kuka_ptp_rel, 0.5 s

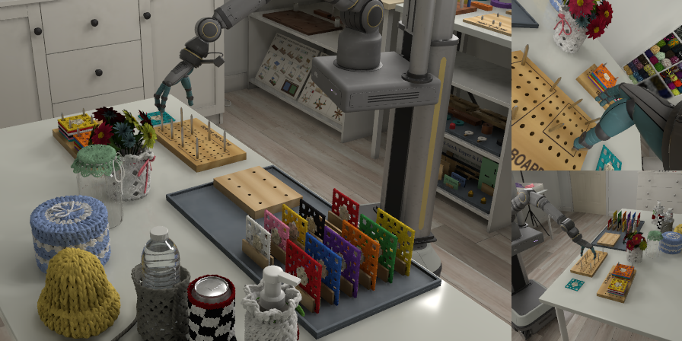R joints -23 51 -15 71 30 24 -24, 648 169 102, 1 0 -100, 95 31 1, 74, tips 12 -4 105, 18 83 106, 3 83 106. Torso joints 485. Base. Camera 921 1975 828, -24 -86 -45, -97 26 1

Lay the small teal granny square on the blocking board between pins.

PTP_REL {A1 9.81, A2 -0.50, A3 4.11, A4 -0.94, A5 1.02, A6 1.79, A7 -7.69}
GRIP(80.6)
SET_thumb({thumb_x 0.1, thumb_y -10.7, thumb_z -3.9})
SET_index({index_x 0.1, index_y 9.9, index_z -4.0})
SET_middle({middle_x 0.0, middle_y 10.8, middle_z -3.0})
